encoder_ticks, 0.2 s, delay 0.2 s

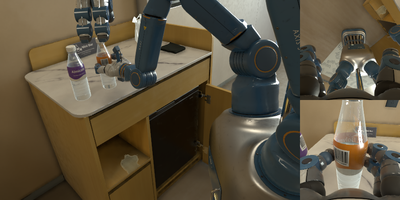R joints -15 39 -27 126 -141 80 -102, 555 -362 897, 71 -70 0, -70 -71 0, 49, tips 0 -36 115, 16 36 117, -15 36 117. L joints -50 23 -26 63 -9 102 113, 445 56 1149, 0 0 -100, -1 -100 0, 115, tips 0 72 116, 15 -71 117, -15 -71 117. Torso joints 18. Camera 331 531 1247, 6 -86 -51, -100 -3 -8
1872,2497,1740,3480,449,2962,891,49,0,-36,115,16,36,117,-15,36,117,1482,2315,1753,2769,1949,3214,3335,115,0,72,116,15,-71,117,-15,-71,117,18

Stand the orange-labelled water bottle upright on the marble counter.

1873,2497,1740,3480,449,2961,891,52,0,-37,115,16,37,117,-15,38,117,1482,2315,1753,2768,1949,3215,3335,115,0,72,116,15,-71,117,-15,-71,117,18
